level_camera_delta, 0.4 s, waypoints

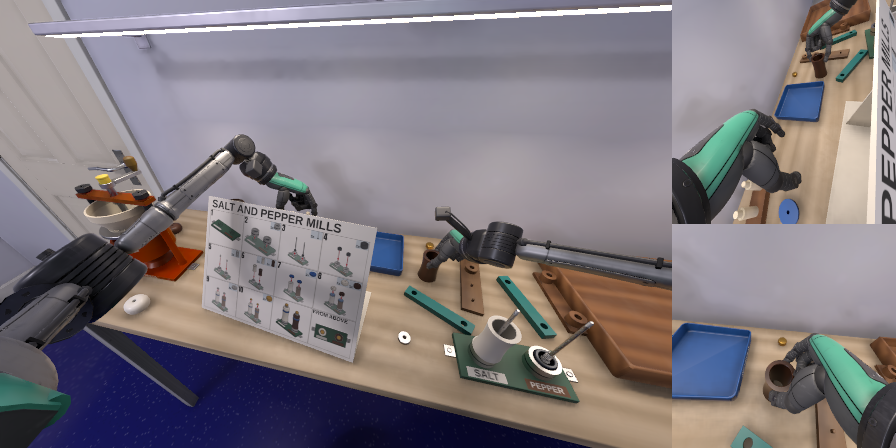R 253 435 421, -34 91 22, 54 0 84, 28, tips 15 16 124, 14 74 125, 7 44 68, -10 41 60, -21 39 54. L -105 356 494, 7 98 -16, -92 0 -39, 41, tips 15 -8 124, 15 -85 126, 6 -43 74, -10 -40 66, -22 -39 59. Base. Camera 509, -1 60 80, 100 2 0

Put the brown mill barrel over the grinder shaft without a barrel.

R516463479500495500485t501517497i502484496m500500496r500501497l500501497 L500500500500500500501t500500500i500500500m500500500r500500500l500500500 B500500500
